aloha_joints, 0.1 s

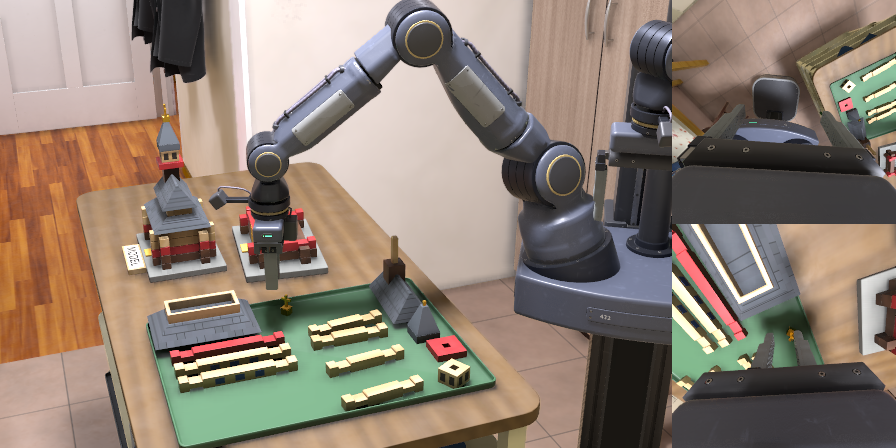R joints 50 25 -22 87 2 51 8, 238 -639 84, 0 0 -100, -97 -23 0, 28. L joints -48 30 -1 80 -13 85 50, 373 -58 319, 0 0 -100, 0 -100 0, 110. Torso joints 578. Base. Camera 1584 -169 838, -88 -23 -42, -25 97 -1
[-0.845, 0.524, -0.020, 1.390, -0.225, 1.492, 0.874, 1.00, 0.865, 0.428, -0.386, 1.512, 0.035, 0.897, 0.132, 0.26, 0.578, 0.000, 0.000, 0.000]

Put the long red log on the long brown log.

[-0.845, 0.524, -0.020, 1.390, -0.225, 1.492, 0.874, 1.00, 0.803, 0.460, -0.347, 1.513, -0.005, 0.881, 0.086, 0.26, 0.578, 0.000, 0.000, 0.000]
